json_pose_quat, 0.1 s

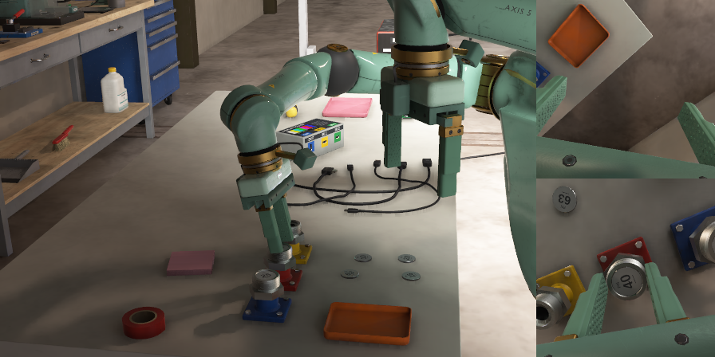R 601 -125 76, -15 15 -98, 69 72 1, 38. L 539 174 273, 0 0 -100, 0 100 0, 110. Camera 1030 935 582, -34 -88 -33, -93 37 -4
{"right": {"position": [0.601, -0.125, 0.076], "rotation": [0.097, -0.370, -0.923, -0.045], "gripper": 0.038}, "left": {"position": [0.539, 0.174, 0.273], "rotation": [0.001, 0.000, 1.000, 0.000], "gripper": 0.110}}

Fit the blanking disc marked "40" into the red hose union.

{"right": {"position": [0.599, -0.126, 0.091], "gripper": 0.050}, "left": {"position": [0.540, 0.174, 0.272]}}
